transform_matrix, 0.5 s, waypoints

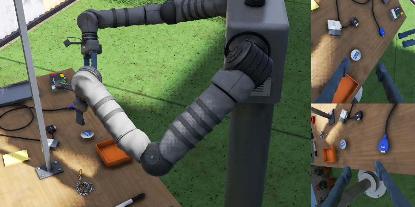R 624 -185 112, -10 61 -79, 54 -63 -56, 60. L 576 79 155, 21 -52 -82, -35 -83 44, 68. Camera 120 1527 1186, 12 -82 -56, -99 -12 -3
right matrix: 0.835 0.542 -0.095 0.624 0.479 -0.630 0.611 -0.185 0.272 -0.556 -0.786 0.112; gripper: 0.060
left matrix: 0.911 -0.353 0.214 0.576 -0.198 -0.828 -0.525 0.079 0.363 0.436 -0.824 0.155; gripper: 0.068

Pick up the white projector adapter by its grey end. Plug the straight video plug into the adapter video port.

right matrix: 0.918 0.397 -0.010 0.696 0.397 -0.918 0.024 -0.158 0.001 -0.026 -1.000 0.057
left matrix: 0.798 -0.103 0.594 0.682 -0.072 -0.995 -0.075 0.096 0.598 0.017 -0.801 0.066
